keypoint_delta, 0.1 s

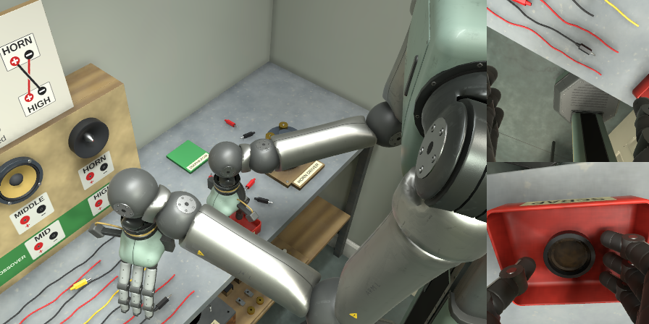R -25 963 711, 0 100 1, -68 1 -73, 66, tips 0 -42 145, 23 39 146, 0 42 147, -23 39 147. L -160 800 477, 0 100 0, 25 0 97, 126, tips 0 76 145, 23 -74 147, 0 -74 147, -23 -74 147. Base. Camera 1001, 1 72 69, 100 -1 0

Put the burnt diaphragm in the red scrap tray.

R503466498505499505494500493t500493500i500507500m500505500r500507500 L500500500500500500500500500 B500500500
